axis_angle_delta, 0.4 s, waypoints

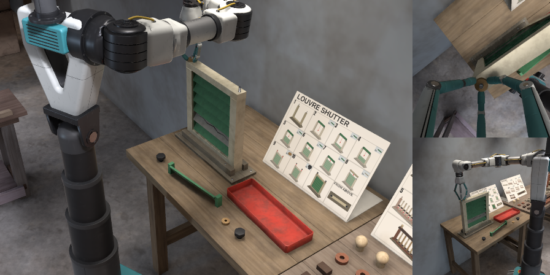R 625 -7 361, 0 0 -100, -100 0 0, 24, tips 0 -18 200, 17 10 200, -16 9 200. Base. Camera -870 -965 1206, 71 42 -56, 52 -86 0

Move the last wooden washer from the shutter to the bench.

gripper: 0.7; thumb: 0.0 1.2 -0.5; index: -1.6 -0.9 -0.7; middle: 1.6 -0.9 -0.7
base: 0.0 0.0 0.0
